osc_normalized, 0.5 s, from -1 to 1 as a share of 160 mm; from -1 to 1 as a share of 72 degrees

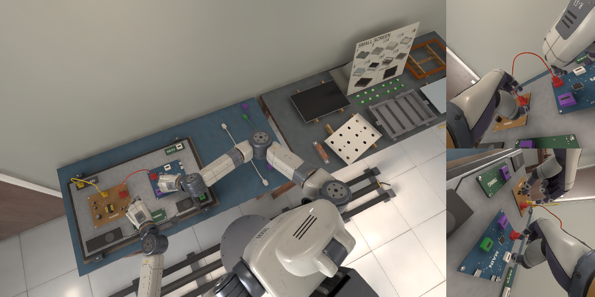R 555 175 108, 59 -18 -79, 31 95 0, 22, tips 15 21 124, 15 73 125, 6 43 74, -10 41 65, -21 40 59. L 537 320 129, 54 -4 -84, -84 4 -54, 23, tips 15 -21 124, 15 -73 126, 6 -44 74, -10 -40 66, -22 -39 59. Base. Camera 227 182 1166, 25 -26 -93, -64 -77 4

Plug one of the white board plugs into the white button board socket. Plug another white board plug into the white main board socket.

[-0.366, -0.586, 0.024, 0.004, 0.329, 0.095, 0.53, 0.000, 0.000, 0.000, 0.000, 0.000, 0.000, 0.000, 0.000, 0.000, 0.000, -0.006, -0.001, 0.000, 0.000, 0.000, 0.046, -0.322, -0.041, 0.304, -0.061, -0.371, 0.53, 0.000, 0.000, 0.000, 0.000, 0.000, 0.000, 0.000, 0.000, 0.000, 0.000, 0.000, 0.000, 0.000, 0.000, 0.000, 0.000, 0.000, 0.000]
